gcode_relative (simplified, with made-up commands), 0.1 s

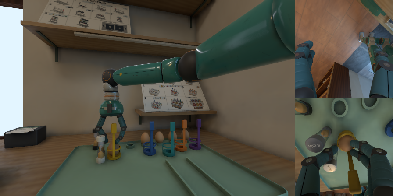R 588 -306 74, -5 2 -100, -67 -75 1, 25, tips 0 -21 146, 12 21 147, -12 21 147. L 246 470 242, 0 0 -100, 0 -100 0, 126, tips 0 75 145, 12 -74 147, -12 -74 147. Base. Head -46 0. Camera 167 -65 230, 70 -72 0, -72 -70 0

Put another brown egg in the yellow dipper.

T1 G91 G1 X0.0 Y-1.4 Z3.1 A0.0 B0.0 C0.0 S25.1
